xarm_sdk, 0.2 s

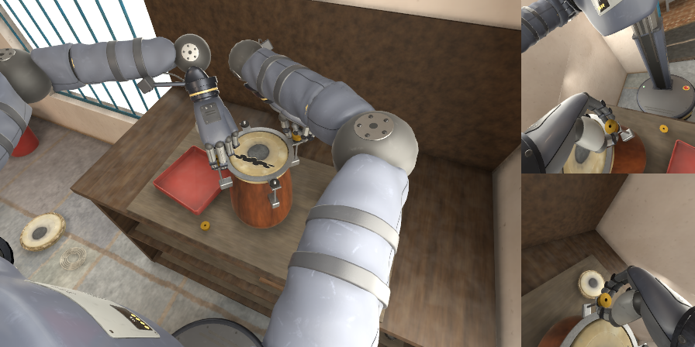R 613 -64 295, 0 0 -100, 28 -96 0, 22, tips 15 26 125, 24 64 126, 6 64 126, -10 41 66, -21 39 59. L 467 78 295, 0 0 -100, 69 73 0, 22, tips 15 -27 125, 24 -64 126, 7 -65 126, -10 -40 66, -21 -39 60. Base. Camera 143 -209 789, 53 29 -80, 43 -90 -4
right.set_servo_cartesian([612.7, -64.2, 295.0, 180.0, 0.1, 16.4])
right.set_gripper_position(199)
right.move_thumb(15.4, 26.4, 125.0)
right.move_index(23.7, 63.8, 125.9)
right.move_middle(6.4, 63.9, 126.0)
right.move_ring(-9.7, 40.5, 65.8)
right.move_little(-21.0, 39.1, 59.4)
left.set_servo_cartesian([466.7, 77.9, 295.3, -179.9, 0.3, 136.6])
left.set_gripper_position(195)
left.move_thumb(14.7, -27.5, 125.0)
left.move_index(24.3, -64.1, 126.1)
left.move_middle(6.8, -64.9, 126.1)
left.move_ring(-10.1, -40.2, 66.1)
left.move_little(-21.0, -39.4, 59.7)
base.move(0.0, 0.0, 0.0)

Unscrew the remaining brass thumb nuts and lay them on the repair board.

right.set_servo_cartesian([612.9, -63.9, 294.7, 180.0, 0.1, 25.4])
right.set_gripper_position(50)
right.move_thumb(16.4, 40.4, 121.0)
right.move_index(22.7, 59.8, 123.9)
right.move_middle(6.4, 58.9, 123.0)
right.move_ring(-9.7, 40.5, 63.8)
right.move_little(-21.0, 39.1, 57.4)
left.set_servo_cartesian([467.1, 78.3, 295.0, -179.9, 0.3, 145.6])
left.set_gripper_position(48)
left.move_thumb(16.7, -42.5, 121.0)
left.move_index(22.3, -58.1, 124.1)
left.move_middle(5.8, -58.9, 123.1)
left.move_ring(-10.1, -40.2, 63.1)
left.move_little(-21.0, -39.4, 56.7)
